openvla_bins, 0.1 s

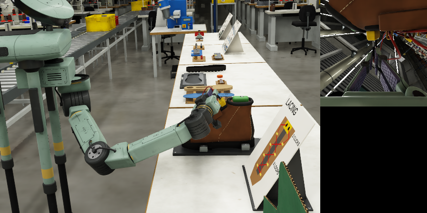R 202 -47 1547, 32 -46 83, -74 42 52, 5. Base. Camera 647, -5 -96 -29

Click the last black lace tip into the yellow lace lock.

129 129 128 128 128 128 0 128 128 128
